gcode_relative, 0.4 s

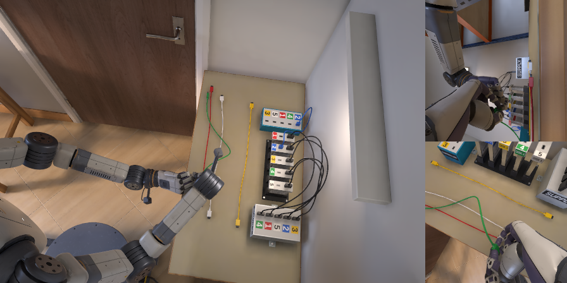R 551 -286 878, 0 71 -70, 38 -65 -66, 3, tips 19 34 107, 18 60 107, 6 45 62, -10 43 56, -22 42 51. L 541 -288 879, 83 -49 -26, 27 78 -57, 3, tips 16 -33 124, 17 -58 125, 7 -44 65, -10 -41 59, -22 -41 53. Base. Camera 263 -493 2000, 35 20 -91, 57 -82 4

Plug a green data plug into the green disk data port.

T1 G91 G1 X0.0 Y0.0 Z0.0 A0.0 B0.0 C0.0 S0.0
T1 M100 (thumb) -1.0 0.0 0.0
T2 G91 G1 X0.0 Y0.0 Z0.0 A0.0 B0.0 C0.0 S0.0
T2 M100 (thumb) -0.5 -3.8 0.4
T2 M100 (index) -1.2 4.4 0.8
T2 M100 (middle) 0.0 0.0 4.5
T2 M100 (ring) 0.0 0.6 3.6
T2 M100 (little) 0.4 1.0 3.4
